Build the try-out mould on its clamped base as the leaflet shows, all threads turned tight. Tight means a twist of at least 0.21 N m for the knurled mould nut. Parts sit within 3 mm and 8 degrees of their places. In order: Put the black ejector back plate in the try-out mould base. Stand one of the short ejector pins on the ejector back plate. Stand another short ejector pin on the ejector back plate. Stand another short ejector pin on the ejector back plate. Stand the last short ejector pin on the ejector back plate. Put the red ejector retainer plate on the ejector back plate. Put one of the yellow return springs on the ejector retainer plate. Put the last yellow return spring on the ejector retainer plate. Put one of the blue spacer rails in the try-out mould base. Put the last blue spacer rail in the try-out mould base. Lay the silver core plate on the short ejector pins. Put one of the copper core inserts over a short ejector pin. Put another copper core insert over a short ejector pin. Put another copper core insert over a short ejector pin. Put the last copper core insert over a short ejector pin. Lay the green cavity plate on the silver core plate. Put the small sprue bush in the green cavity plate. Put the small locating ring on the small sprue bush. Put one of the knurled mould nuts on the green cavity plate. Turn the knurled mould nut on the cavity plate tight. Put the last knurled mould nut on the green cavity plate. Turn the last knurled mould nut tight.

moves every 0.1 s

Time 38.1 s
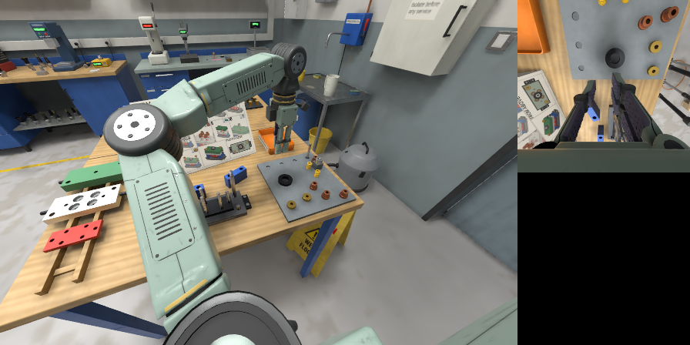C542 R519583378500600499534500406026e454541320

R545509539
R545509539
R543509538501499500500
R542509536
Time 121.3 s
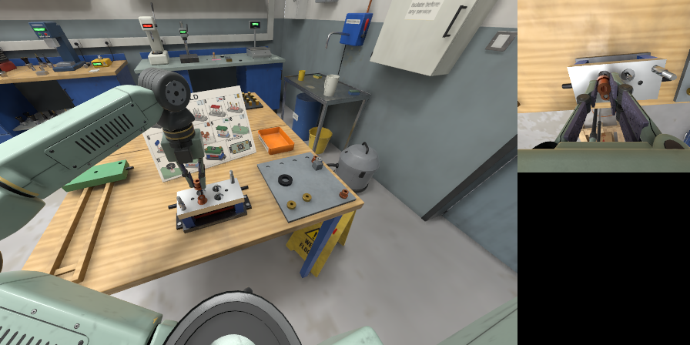C542 R455588340500600500597500525019e410549264

hold
hold
R501502501
R501505501501500499500
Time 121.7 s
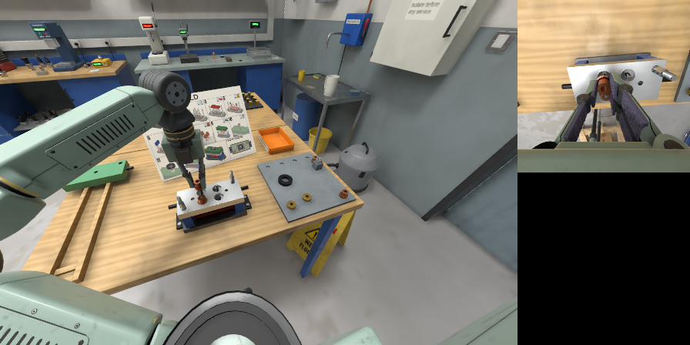C542 R455589340500600500597500525019e410549265

R501508501
R500509500
R500512500
R500515500
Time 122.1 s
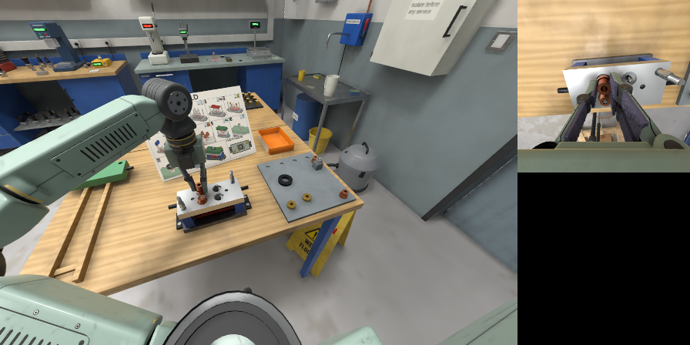C542 R456593340501600501597499525019e409551264

R500513500
R500509500
R500505500
hold
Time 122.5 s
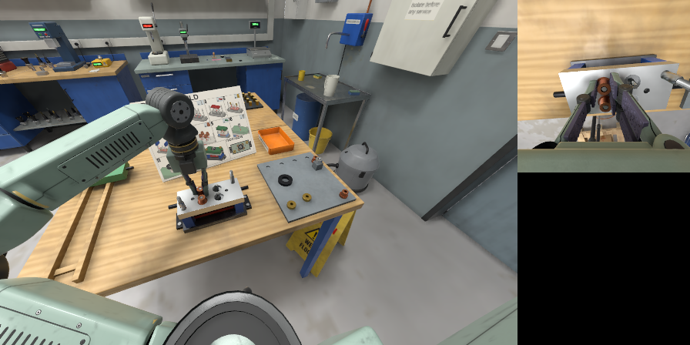C542 R455596340501600501597499525019e409553264

hold
R500501500500500500510
R500501500500500500507
hold
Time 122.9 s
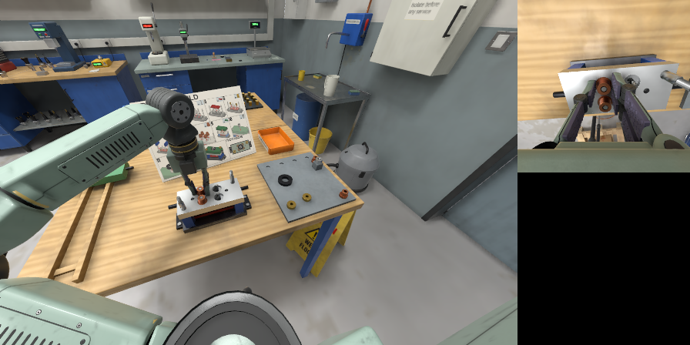C542 R456596340501600501597499525026e409553264

hold
R500494500
R500482500
R506469500
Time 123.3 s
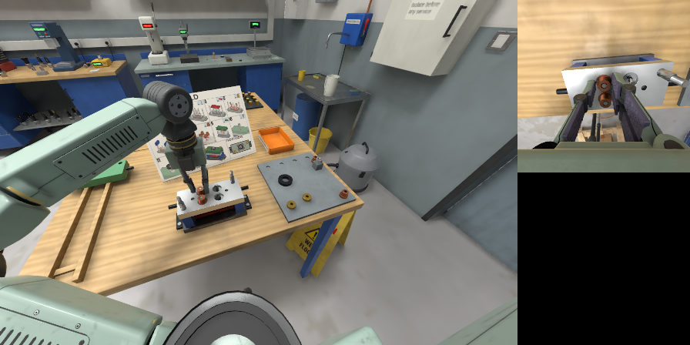C542 R456592340501600501597499525027e409552264

R515461502
R530465503499500501509
R544478505
R553491506
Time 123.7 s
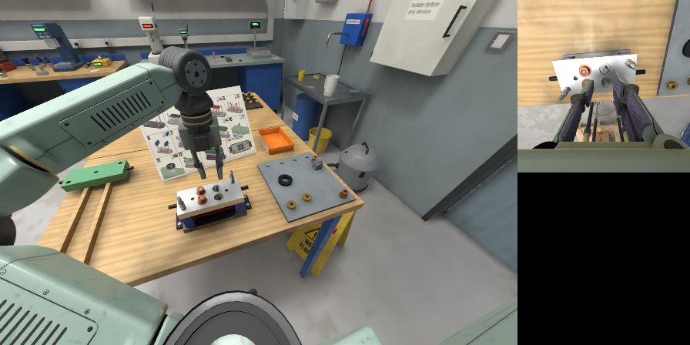C542 R470580342500600500597500525036e415542271

R557500506
R557505506e517498539
R557507506e518506545
R556509506e522503543
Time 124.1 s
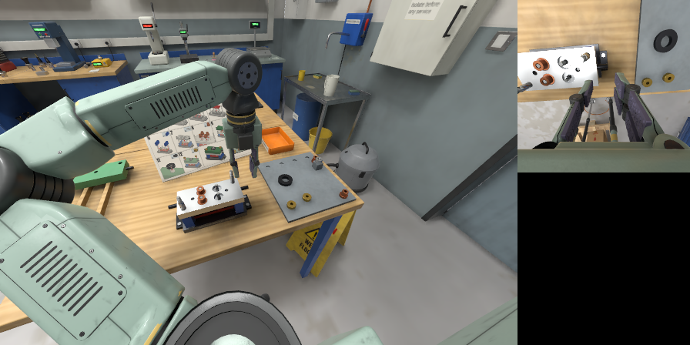C542 R493581344499600500597501525036e423539287

R558510506e526504544
R557510506e528508544
R557511506e532504541
R556512506e535501537
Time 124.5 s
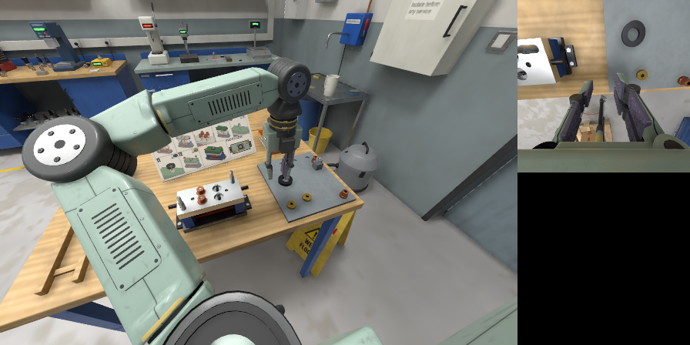C542 R517586346499600500597501525036e435540305

R556511506e537510539
R555512506e540512537
R555513506e542507532
R557512506
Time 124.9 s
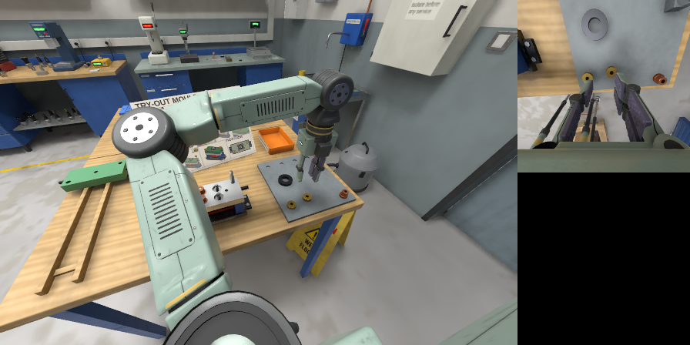C542 R540591349499600499597501525036e452543320

R557512506
R555513507
R552513506
R548514505
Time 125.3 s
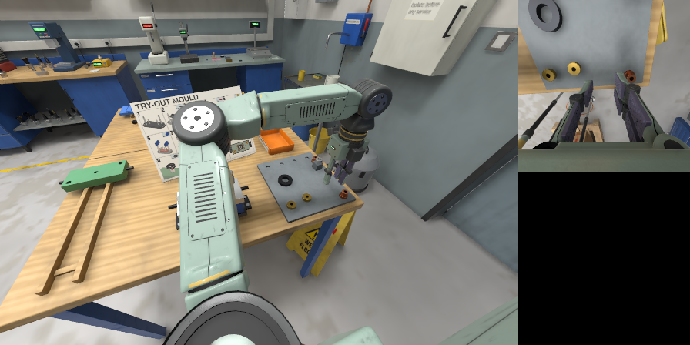C542 R562596351499600499597501525036e473544329

R544516505
R536518505
R525520504
R515517503
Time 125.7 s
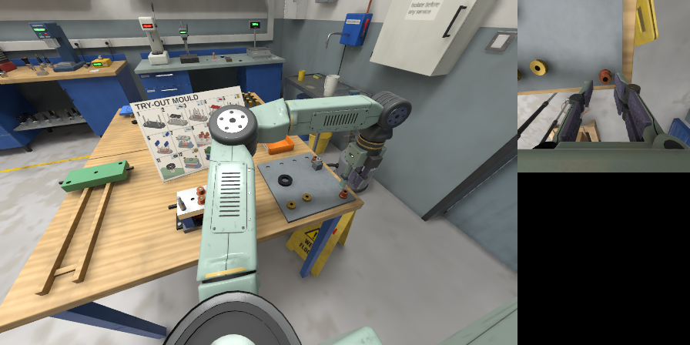C542 R576604353499600500597501525036e487547333

R506509502
hold
R499500500
hold
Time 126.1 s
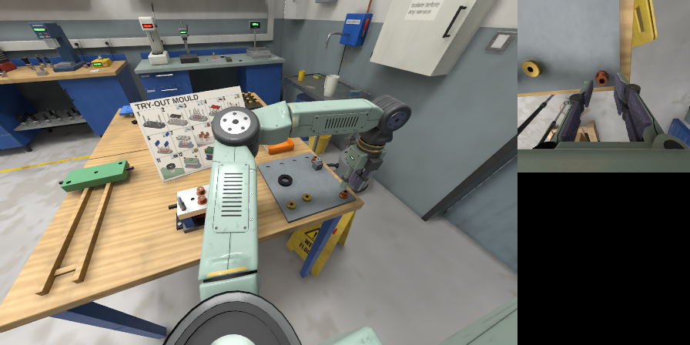C542 R576605353500600500597500525036e488548333

R499504500
R497511499
R496517498
R498519499
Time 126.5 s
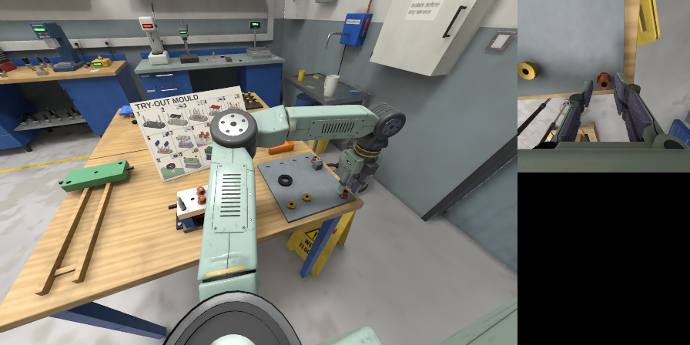C542 R575610352500600500597500525036e487550334

R500515499500500499479
R500509500
R499503500
hold
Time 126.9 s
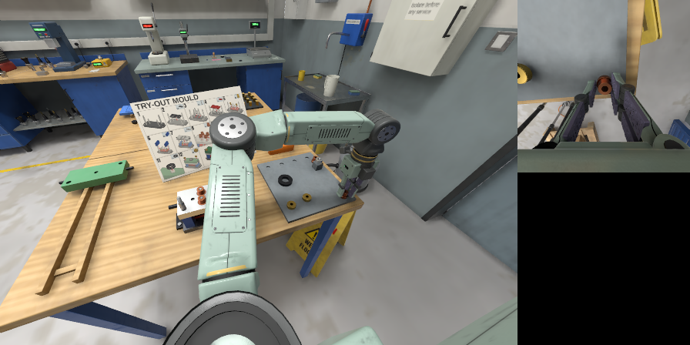C542 R575613352501600500597499525021e486552334

hold
hold
R498488499
R492475499e494491496
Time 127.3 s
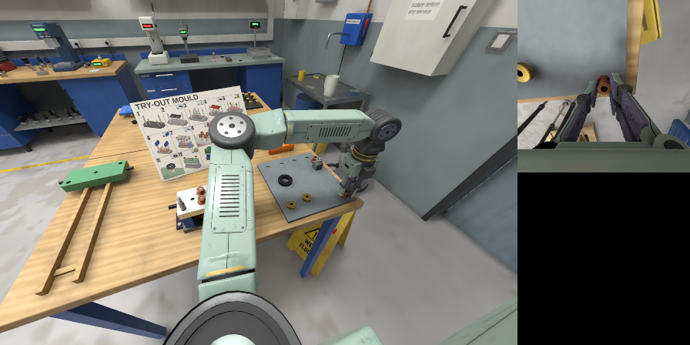C542 R575610352501600500597499525019e486551334

R478467497e480487493
R463469494e466486489
R452474493e455487486
R447481492e452491483
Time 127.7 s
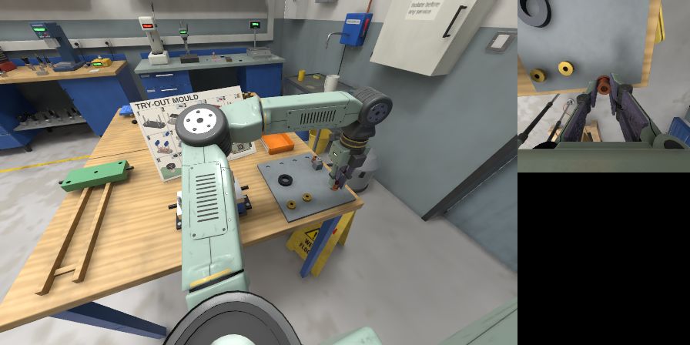C542 R559599350501600501597499525019e473546330

R443486491e449495480
R442489491
R443489491
R443489491
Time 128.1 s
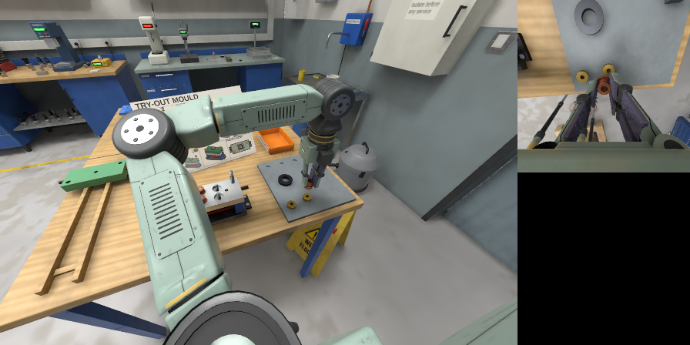C542 R536594346501600501597499525019e452544320

R442489491
R443490491e457507469
R442490491
R442490491
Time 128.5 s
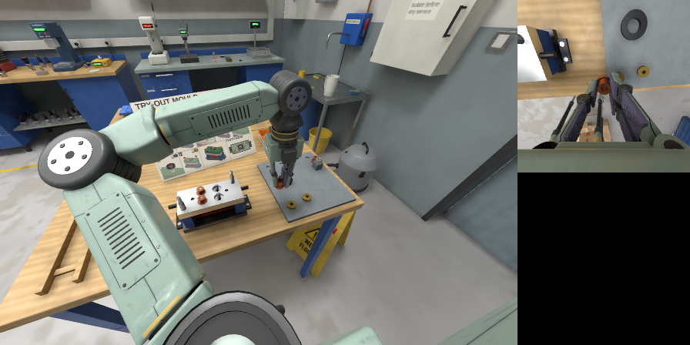C542 R513589342501600501597499525019e433546307

R442490491
R442489491
R444490491e473503458
R444492492e476497453
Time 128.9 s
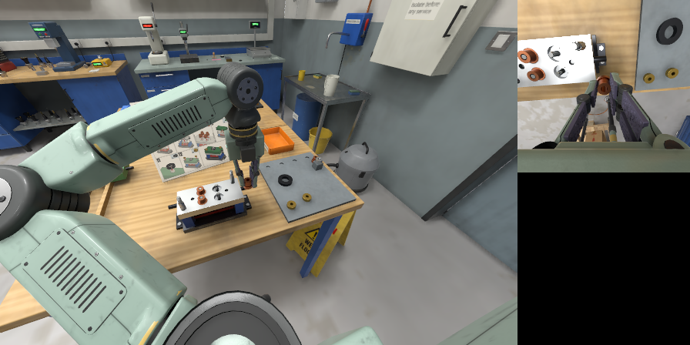C542 R489585338501600500597499525019e419549289

R449495492
R454499493500500501500e485500462
R464506495e490497467
R474511496e493499475
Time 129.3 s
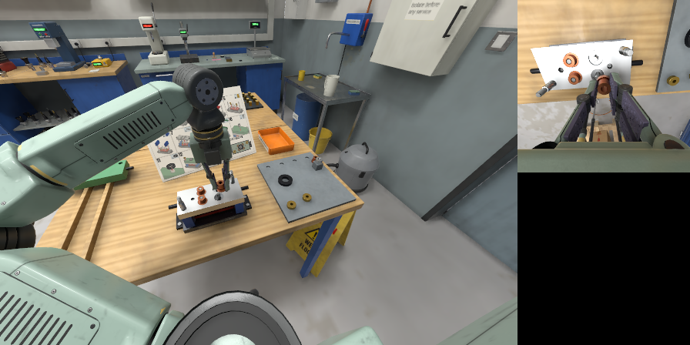C542 R472586336501600500597499525019e412549273

R486509498
hold
hold
R501500500
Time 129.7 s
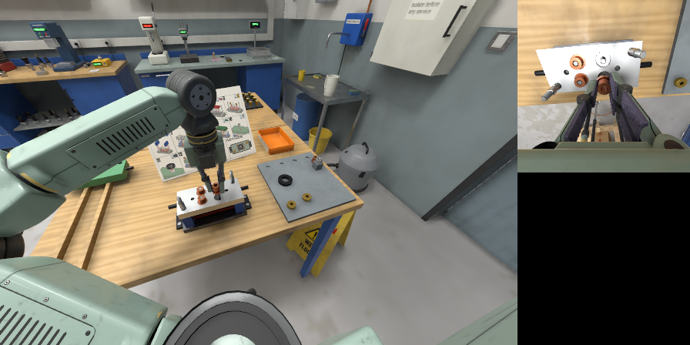C542 R469588336500600500597500525019e411549270

hold
R501503500
R501505500
R501507500
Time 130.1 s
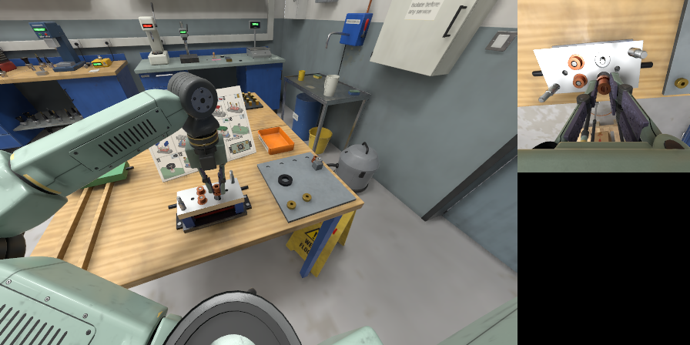C542 R470589336500600500597500525019e411550270

R501508500
R500512500
R500516500
R500514500
